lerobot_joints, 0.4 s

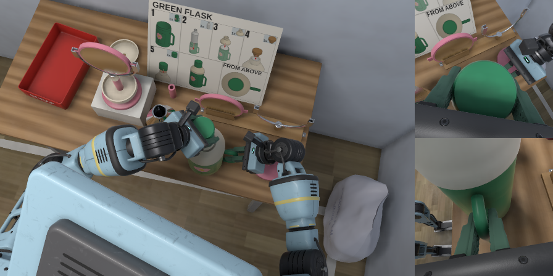R joints 50 22 -36 67 -98 79 -77, 515 -116 853, -6 72 -69, 100 8 -1, 14. L joints 64 11 -53 103 -143 85 25, 517 -38 1043, 50 -41 -77, -64 -77 -1, 64. Torso joints 502. Base. Camera 205 -124 2024, 28 7 -96, 25 -97 0
{"right_j1.pos": 49.9, "right_j2.pos": 21.8, "right_j3.pos": -36.0, "right_j4.pos": 67.1, "right_j5.pos": -97.8, "right_j6.pos": 79.2, "right_j7.pos": -77.2, "right_grip.pos": 12, "left_j1.pos": 64.4, "left_j2.pos": 11.2, "left_j3.pos": -52.7, "left_j4.pos": 102.6, "left_j5.pos": -143.5, "left_j6.pos": 85.1, "left_j7.pos": 24.5, "left_grip.pos": 58, "t1.pos": 502.1, "forward.pos": 0.0, "left.pos": 0.0, "turn_left.pos": 0.0}

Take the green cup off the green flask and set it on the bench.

{"right_j1.pos": 49.9, "right_j2.pos": 21.9, "right_j3.pos": -36.0, "right_j4.pos": 67.1, "right_j5.pos": -97.7, "right_j6.pos": 79.2, "right_j7.pos": -77.3, "right_grip.pos": 0, "left_j1.pos": 62.1, "left_j2.pos": 20.2, "left_j3.pos": -46.9, "left_j4.pos": 113.0, "left_j5.pos": -139.1, "left_j6.pos": 89.7, "left_j7.pos": 25.1, "left_grip.pos": 49, "t1.pos": 502.0, "forward.pos": 0.0, "left.pos": 0.1, "turn_left.pos": 0.0}
